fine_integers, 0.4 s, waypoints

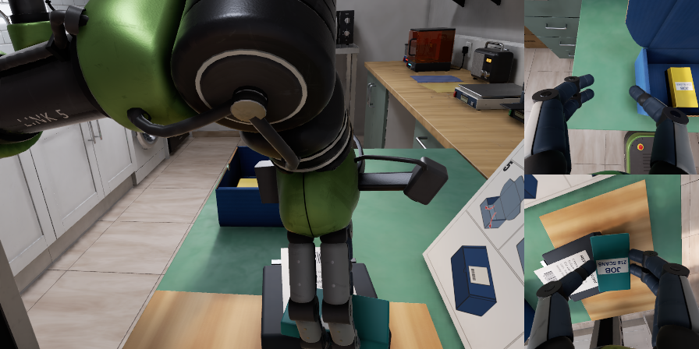R 636 -273 124, 15 -3 -99, -21 -98 0, 44, tips 0 -30 144, 12 31 146, -12 31 146. L 487 374 141, 67 0 -74, -6 -100 -6, 50, tips 0 34 145, 12 -33 146, -12 -33 147. Base. Camera 609 -527 351, -11 92 -38, 99 10 -5
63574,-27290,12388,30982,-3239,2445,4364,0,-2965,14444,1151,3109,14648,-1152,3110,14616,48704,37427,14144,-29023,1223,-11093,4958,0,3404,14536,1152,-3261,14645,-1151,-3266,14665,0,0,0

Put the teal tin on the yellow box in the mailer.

55895,-12240,12468,31238,-1257,2490,2894,0,-390,13550,1151,738,14026,-1152,836,14015,48698,37478,14134,-29025,1223,-11096,5017,0,3450,14526,1151,-3298,14650,-1152,-3304,14670,7,-11,-3
